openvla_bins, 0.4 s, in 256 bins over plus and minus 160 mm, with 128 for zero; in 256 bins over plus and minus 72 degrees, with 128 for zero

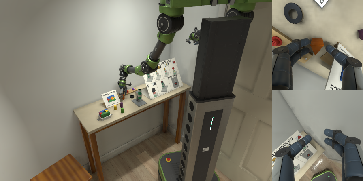R 498 -423 1664, 14 16 98, 99 5 -15, 28, tips 0 -23 145, 12 22 147, -12 22 147. L -118 39 1726, 3 86 52, -34 50 -80, 36, tips 0 27 145, 12 -26 147, -12 -26 147. Base. Camera 1791, -3 -86 -51

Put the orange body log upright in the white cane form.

128 128 128 128 128 128 57 128 128 128 128 128 128 128 128 128 128 128 128 128 128 128 23 128 118 128 128 138 128 128 137 128 128 128 128
